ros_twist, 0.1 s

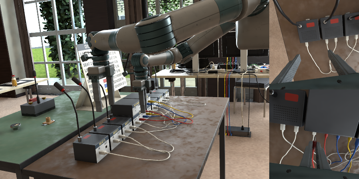R 577 88 107, -1 0 -100, 0 -100 0, 12. L 604 415 227, -1 0 -100, -1 -100 0, 90. Base. Camera 46 1338 516, 41 -89 -21, -91 -40 -8

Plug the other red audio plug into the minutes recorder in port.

right_twist: {linear: {x: 0.008, y: 0.002, z: 0.000}, angular: {x: 0.00, y: -0.03, z: 0.01}}
right_gripper: {position: 0.000}
left_twist: {linear: {x: 0.000, y: 0.000, z: 0.000}, angular: {x: 0.00, y: 0.00, z: 0.00}}
left_gripper: {position: 0.090}
cmd_vel: {linear: {x: 0.000, y: 0.000}, angular: {z: 0.00}}
